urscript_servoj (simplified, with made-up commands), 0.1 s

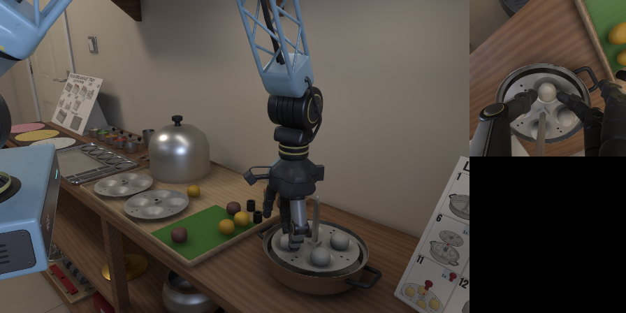R joints 19 39 24 119 -33 28 -46, 622 6 905, 0 -1 -100, 25 97 -1, 36, tips 0 -31 176, 30 101 173, 0 28 178, -30 100 174. Torso joints 566. Camera 260 -597 1328, 34 88 -34, 93 -37 -1
servoj([0.3275, 0.6769, 0.4129, 2.0796, -0.5711, 0.4948, -0.8068])
rq_move(195)
set_thumb([0.000, -0.031, 0.176])
set_index([0.030, 0.101, 0.173])
set_middle([0.000, 0.028, 0.178])
set_ring([-0.030, 0.100, 0.174])
set_torso([0.566])

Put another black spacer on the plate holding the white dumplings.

servoj([0.3362, 0.6405, 0.4543, 2.0780, -0.5487, 0.5398, -0.8378])
rq_move(186)
set_thumb([0.000, -0.033, 0.176])
set_index([0.030, 0.110, 0.168])
set_middle([0.000, 0.030, 0.178])
set_ring([-0.030, 0.109, 0.169])
